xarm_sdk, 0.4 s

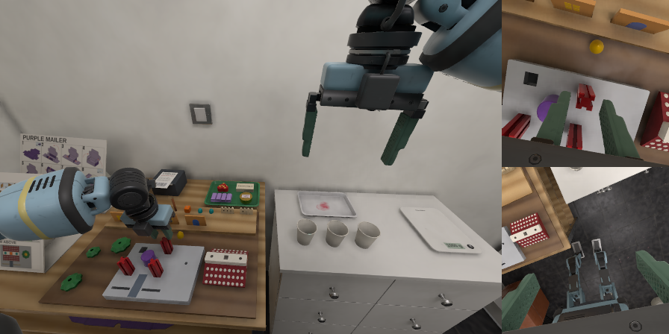R 426 -73 441, 0 0 -100, 0 -100 0, 110. L 431 349 115, 18 2 -98, 16 -99 1, 34. Base. Camera 141 19 580, 82 18 -54, 21 -98 0
right.set_servo_cartesian([425.9, -72.6, 441.4, -179.9, 0.0, -0.1])
right.set_gripper_position(850)
left.set_servo_cartesian([431.2, 349.5, 115.0, 179.6, -10.4, 9.1])
left.set_gripper_position(264)
base.move(0.0, 0.0, 0.0)

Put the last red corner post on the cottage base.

right.set_servo_cartesian([425.8, -72.6, 441.3, -179.9, 0.0, -0.1])
left.set_servo_cartesian([459.3, 408.4, 161.9, 179.7, -13.0, 9.1])
base.move(-0.1, 0.1, 0.0)
